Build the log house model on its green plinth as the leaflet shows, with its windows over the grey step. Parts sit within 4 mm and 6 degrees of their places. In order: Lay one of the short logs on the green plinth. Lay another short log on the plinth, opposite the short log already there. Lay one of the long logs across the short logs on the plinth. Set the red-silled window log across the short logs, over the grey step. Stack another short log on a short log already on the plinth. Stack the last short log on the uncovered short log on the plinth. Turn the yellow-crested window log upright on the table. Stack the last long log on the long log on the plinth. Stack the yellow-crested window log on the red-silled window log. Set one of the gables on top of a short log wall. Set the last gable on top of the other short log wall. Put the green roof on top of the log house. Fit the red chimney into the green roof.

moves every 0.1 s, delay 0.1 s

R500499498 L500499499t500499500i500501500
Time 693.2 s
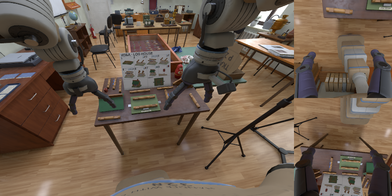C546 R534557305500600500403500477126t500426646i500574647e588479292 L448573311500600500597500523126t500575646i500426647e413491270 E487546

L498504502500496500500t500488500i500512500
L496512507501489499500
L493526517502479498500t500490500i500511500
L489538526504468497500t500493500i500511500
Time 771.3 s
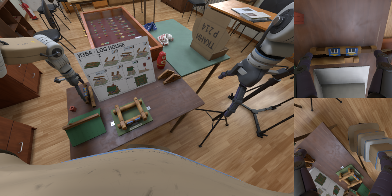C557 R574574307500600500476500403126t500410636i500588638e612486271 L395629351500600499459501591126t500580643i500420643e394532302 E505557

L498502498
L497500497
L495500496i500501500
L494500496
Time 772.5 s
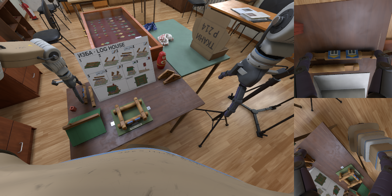C557 R574574308500600500476500403126t500410636i500588638e612486271 L391631349500600500459500591126t500581643i500420643e392533301 E505557

L499482497i500499500
L498483497i500499500
L497485497
L497486497
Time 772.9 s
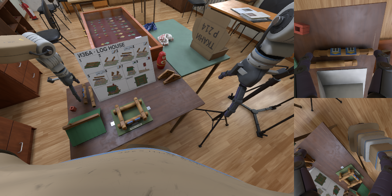C557 R574574308500600500476500403126t500410636i500588638e612486271 L390624348500600500459500591126t500580643i500420643e389529299 E505557

L499490498
hold
hold
hold
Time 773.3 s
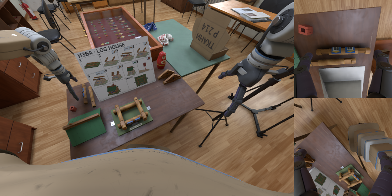C557 R574574308500600500476500403126t500410636i500588638e612486271 L389621348500600500459500591126t500580643i500420643e389527298 E505557

L505504500
L509510501
L510512502
L509512503
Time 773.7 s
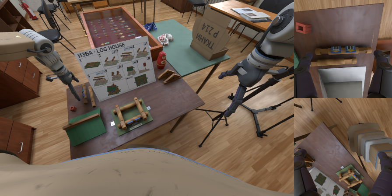C557 R574574308500600500476500403126t500410636i500588638e612486271 L390623349500600500459500591126t500580643i500420643e390528300 E505557

L506512501
L502511499
L501508498
L501504498
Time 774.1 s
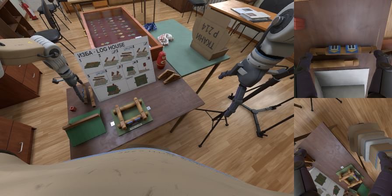C557 R574574307500600500476500403126t500410636i500588638e612486271 L393629350500600500459501591126t500580643i500420643e393532301 E505557

L499501498
L496500497
L495500496i500501500
L494501495
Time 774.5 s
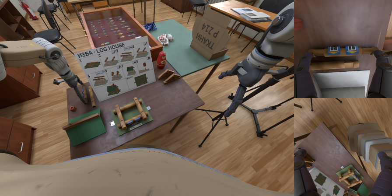C557 R574574308500600500476500403126t500410636i500588638e612486271 L392630350500600500459500591126t500580643i500419643e393533301 E505557

L495501496
L495501496i500502501
L495501496
L496501496
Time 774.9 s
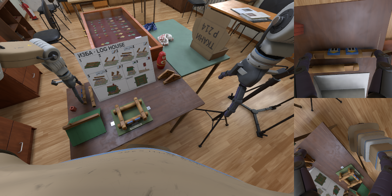C557 R574574308500600500476500403126t500410636i500588638e612486271 L390631349500600500459500591126t500581643i500419643e391533301 E505557

L497498497i500502501
L498495497
L499489497i500501500
L500483498i500499500
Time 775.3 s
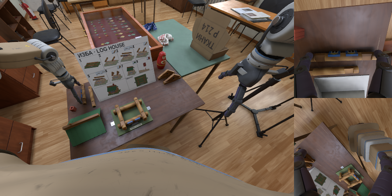C557 R574574308500600500476500403126t500410636i500588638e612486271 L388631348500600500459500591126t500580643i500421643e390533300 E505557

L499482497
L498484497
L497484497
L497485497
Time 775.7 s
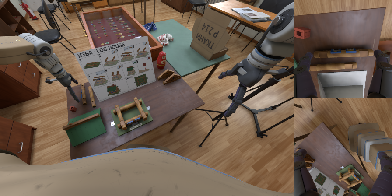C557 R574574308500600500476500403126t500410636i500588638e612486271 L387624347500600500459500591126t500580643i500420643e388529298 E505557

L498490497
hold
hold
hold
